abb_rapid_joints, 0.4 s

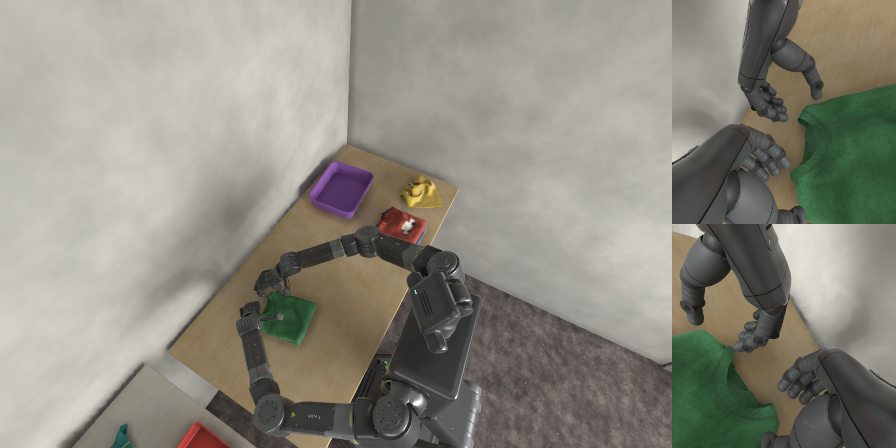R joints 63 20 -75 64 56 -46 15, 610 -64 61, 0 0 -100, 85 52 0, 45, tips 15 17 124, 21 77 125, 4 77 125, -13 77 122, -28 80 109. L joints 66 21 -81 64 74 -43 -8, 589 50 62, 0 0 -100, -67 74 0, 42, tips 15 -18 125, 21 -75 126, 4 -75 125, -13 -76 122, -27 -77 109. Torso joints 347. Base. Camera 90 393 1383, 26 -54 -80, -90 -43 0
T_ROB_R: MoveAbsJ [62.7,20.2,-75.2,64.1,55.5,-46.3,14.6], vmax, fine, tool0;
T_ROB_R: g_MoveTo 45.4;
T_ROB_R: Set_thumb [15.3,16.9,124.1];
T_ROB_R: Set_index [21.0,77.3,125.3];
T_ROB_R: Set_middle [3.8,77.4,125.3];
T_ROB_R: Set_ring [-12.5,77.4,121.5];
T_ROB_R: Set_little [-27.7,79.9,109.0];
T_ROB_L: MoveAbsJ [65.8,21.3,-81.0,63.9,74.0,-42.9,-7.9], vmax, fine, tool0;
T_ROB_L: g_MoveTo 41.7;
T_ROB_L: Set_thumb [14.7,-18.5,124.6];
T_ROB_L: Set_index [20.9,-75.1,125.5];
T_ROB_L: Set_middle [3.7,-75.3,125.2];
T_ROB_L: Set_ring [-12.8,-75.6,121.7];
T_ROB_L: Set_little [-27.2,-77.5,109.4];
Set_torso [346.8];
Set_base [0.0,0.0,0.0];

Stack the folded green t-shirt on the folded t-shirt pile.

T_ROB_R: MoveAbsJ [62.4,20.8,-76.2,67.9,47.4,-49.1,28.5], vmax, fine, tool0;
T_ROB_R: Set_thumb [15.4,16.7,124.1];
T_ROB_R: Set_index [20.9,77.5,125.3];
T_ROB_R: Set_middle [3.8,77.5,125.2];
T_ROB_R: Set_ring [-12.5,77.6,121.6];
T_ROB_R: Set_little [-27.7,80.1,108.9];
T_ROB_L: MoveAbsJ [64.8,21.4,-77.5,61.1,86.6,-47.8,-32.4], vmax, fine, tool0;
T_ROB_L: g_MoveTo 41.6;
T_ROB_L: Set_thumb [14.6,-18.6,124.6];
T_ROB_L: Set_index [20.6,-75.9,125.5];
T_ROB_L: Set_middle [3.7,-75.4,125.2];
T_ROB_L: Set_ring [-12.7,-75.7,121.7];
T_ROB_L: Set_little [-27.1,-77.5,109.4];
